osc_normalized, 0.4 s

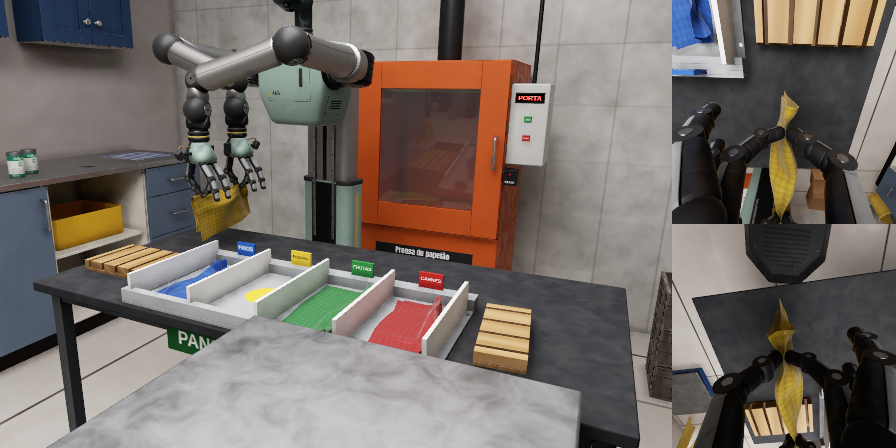R 375 5 169, 0 0 -100, -15 99 0, 0, tips 0 -10 144, 23 77 145, 0 8 144, -23 78 145. L 547 38 169, 1 1 -100, 15 -99 0, 0, tips 0 11 143, 23 -77 145, 0 -6 144, -23 -78 145. Base. Camera 1484 1253 460, -77 -59 -25, -61 79 1

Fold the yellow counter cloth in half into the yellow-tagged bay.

[0.080, 0.035, 0.231, 0.003, -0.001, 0.014, 1.00, 0.000, 0.000, 0.000, 0.000, 0.000, 0.000, 0.000, 0.000, 0.000, 0.000, 0.000, 0.000, 0.092, 0.036, 0.224, 0.000, 0.000, 0.000, 1.00, 0.000, 0.000, 0.000, 0.000, 0.000, 0.000, 0.000, 0.000, 0.000, 0.000, 0.000, 0.000, 0.000, 0.000, 0.000]
